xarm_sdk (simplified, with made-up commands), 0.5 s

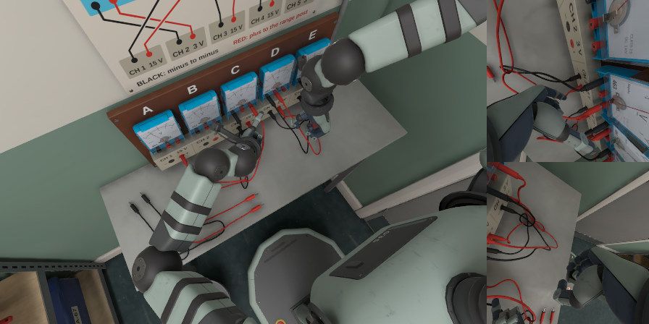R 410 -114 193, 24 40 -88, -58 -67 -46, 11, tips 14 23 90, 14 57 91, 5 36 62, -8 34 55. L 505 -46 145, 54 -83 -15, -1 -18 98, 60, tips 13 10 103, 12 -88 104, 5 -36 63, -8 -34 56. Base. Camera 222 179 762, 32 -20 -93, -55 -84 -1
right.set_servo_cartesian([410.0, -113.9, 193.5, -152.4, 4.3, -38.5])
right.set_gripper_position(121)
right.move_thumb(13.8, 22.5, 90.1)
right.move_index(14.3, 56.7, 91.4)
right.move_middle(5.1, 36.5, 62.3)
right.move_ring(-8.2, 33.8, 55.3)
left.set_servo_cartesian([504.7, -45.8, 145.3, 98.7, -6.0, 31.9])
left.set_gripper_position(635)
left.move_thumb(12.8, 10.5, 103.3)
left.move_index(12.4, -88.5, 103.8)
left.move_middle(5.5, -36.2, 62.9)
left.move_ring(-8.3, -33.6, 55.5)
base.move(0.0, 0.0, 0.0)

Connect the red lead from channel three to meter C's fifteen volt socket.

right.set_servo_cartesian([410.0, -113.8, 193.4, -152.4, 4.3, -38.5])
right.set_gripper_position(120)
right.move_thumb(13.2, 22.3, 90.0)
right.move_index(14.2, 56.0, 91.4)
right.move_middle(5.1, 36.6, 62.4)
right.move_ring(-8.2, 33.8, 55.2)
left.set_servo_cartesian([506.1, -44.6, 144.9, 98.7, -6.1, 31.9])
left.set_gripper_position(627)
left.move_thumb(13.0, 10.5, 103.3)
left.move_index(12.4, -85.7, 104.6)
left.move_middle(5.4, -37.0, 62.6)
left.move_ring(-8.4, -33.7, 56.3)
base.move(0.1, 0.1, 0.0)
